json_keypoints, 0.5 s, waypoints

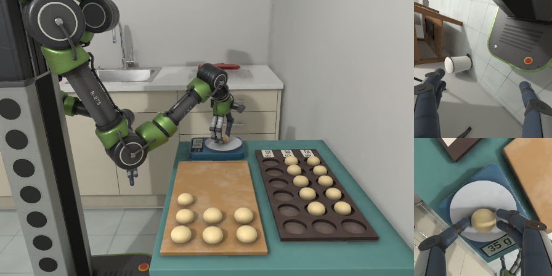R 500 47 910, 0 0 -100, -57 -82 0, 47, tips 0 -32 146, 12 32 147, -12 31 147. L 147 130 713, 16 -63 -76, -19 74 -65, 126, tips 0 75 145, 12 -74 147, -12 -74 147. Base. Camera 383 -1051 1351, 5 93 -38, 100 -6 -2
{"right": {"points": [500.2, 47.2, 1029.7, 519.3, 74.2, 909.7, 481.4, 19.5, 909.8], "thumb": [0.0, -32.3, 145.7], "index": [11.5, 31.5, 146.7], "middle": [-11.5, 31.1, 146.7]}, "left": {"points": [128.1, 205.0, 803.9, 133.4, 183.3, 665.2, 161.3, 75.7, 760.0], "thumb": [0.0, 75.2, 145.4], "index": [11.5, -74.1, 146.5], "middle": [-11.5, -74.1, 146.5]}, "base": [0.0, 0.0, 0.000]}

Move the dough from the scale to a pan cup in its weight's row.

{"right": {"points": [500.2, 46.1, 1029.3, 516.3, 68.7, 909.3, 484.4, 22.7, 909.4], "thumb": [0.0, -27.3, 145.7], "index": [11.5, 26.5, 146.8], "middle": [-11.5, 26.1, 146.7]}, "left": {"points": [128.2, 204.9, 803.9, 133.4, 183.4, 665.2, 161.4, 75.7, 759.9]}, "base": [0.1, 0.1, 0.000]}
